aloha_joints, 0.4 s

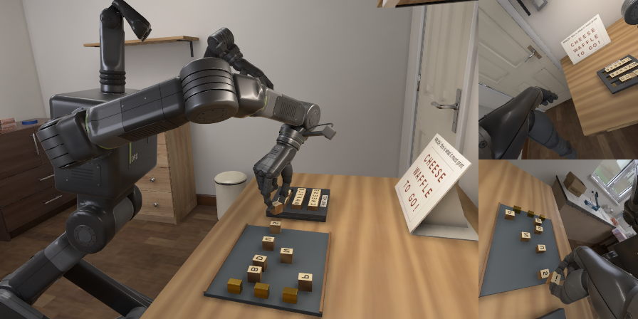R joints 117 9 -118 74 -57 108 13, 478 -102 77, 0 0 -100, -72 -70 0, 9, tips 15 30 124, 15 64 125, 7 44 63, -10 41 57, -21 41 52. L joints 125 77 -71 123 92 -98 47, 390 321 282, 0 0 -100, -100 0 0, 96, tips 15 12 123, 21 -106 124, 4 -106 125, -13 -107 122, -28 -104 102. Torso joints 191. Base. Camera 508 -850 406, -14 95 -28, 99 14 -5
[2.175, 1.337, -1.240, 2.155, 1.614, -1.716, 0.815, 1.00, 0.015, 0.012, 0.123, 0.021, -0.106, 0.124, 0.004, -0.106, 0.125, -0.013, -0.107, 0.122, -0.028, -0.104, 0.102, 2.039, 0.150, -2.061, 1.289, -0.988, 1.888, 0.221, 0.09, 0.015, 0.030, 0.124, 0.015, 0.064, 0.125, 0.007, 0.044, 0.063, -0.010, 0.041, 0.057, -0.021, 0.041, 0.052, 0.191, 0.000, 0.000, 0.000]

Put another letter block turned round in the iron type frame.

[2.178, 1.335, -1.238, 2.154, 1.615, -1.718, 0.815, 1.00, 0.015, 0.012, 0.123, 0.021, -0.106, 0.124, 0.004, -0.106, 0.125, -0.013, -0.107, 0.122, -0.028, -0.104, 0.102, 2.088, -0.004, -2.018, 1.444, -1.355, 1.810, -0.358, 0.00, 0.016, 0.043, 0.120, 0.017, 0.052, 0.121, 0.007, 0.044, 0.063, -0.010, 0.043, 0.056, -0.021, 0.042, 0.051, 0.191, 0.000, 0.000, 0.000]
